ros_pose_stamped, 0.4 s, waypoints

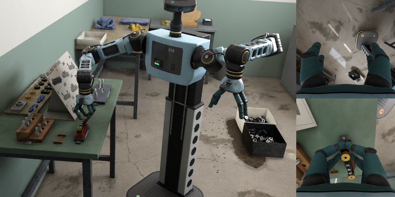R 471 -223 70, 0 -1 -100, -42 91 -1, 0, tips 19 -7 127, 19 4 126, -19 17 130, -19 -17 130. L 329 473 318, 0 0 -100, 0 -100 0, 112, tips 19 66 131, 19 -66 131, -19 -66 131, -19 66 131. Base. Camera 1428 949 867, -71 -57 -41, -64 76 5
right_pose: {position: {x: 0.4711, y: -0.2231, z: 0.0697}, orientation: {x: 0.218, y: -0.976, z: 0.003, w: 0.001}}
right_gripper: {position: 0.0000}
right_thumb: {thumb_x: 0.0186, thumb_y: -0.0075, thumb_z: 0.1271}
right_index: {index_x: 0.0186, index_y: 0.0038, index_z: 0.1255}
right_middle: {middle_x: -0.0186, middle_y: 0.0172, middle_z: 0.1304}
right_ring: {ring_x: -0.0186, ring_y: -0.0174, ring_z: 0.1303}
left_pose: {position: {x: 0.3290, y: 0.4728, z: 0.3178}, orientation: {x: 1.000, y: 0.000, z: -0.001, w: 0.000}}
left_gripper: {position: 0.1117}
left_thumb: {thumb_x: 0.0186, thumb_y: 0.0661, thumb_z: 0.1310}
left_index: {index_x: 0.0186, index_y: -0.0662, index_z: 0.1310}
left_middle: {middle_x: -0.0186, middle_y: -0.0662, middle_z: 0.1310}
left_ring: {ring_x: -0.0186, ring_y: 0.0661, ring_z: 0.1310}
base: {forward: 0.0000, left: 0.0000, turn_left: 0.000}

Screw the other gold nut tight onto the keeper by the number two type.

right_pose: {position: {x: 0.4695, y: -0.2185, z: 0.0705}, orientation: {x: 0.099, y: -0.995, z: 0.001, w: 0.002}}
right_gripper: {position: 0.0287}
right_thumb: {thumb_x: 0.0186, thumb_y: -0.0230, thumb_z: 0.1315}
right_index: {index_x: 0.0186, index_y: 0.0229, index_z: 0.1310}
right_middle: {middle_x: -0.0186, middle_y: 0.0226, middle_z: 0.1316}
right_ring: {ring_x: -0.0186, ring_y: -0.0228, ring_z: 0.1314}
left_pose: {position: {x: 0.3290, y: 0.4727, z: 0.3178}, orientation: {x: 1.000, y: 0.000, z: -0.001, w: 0.000}}
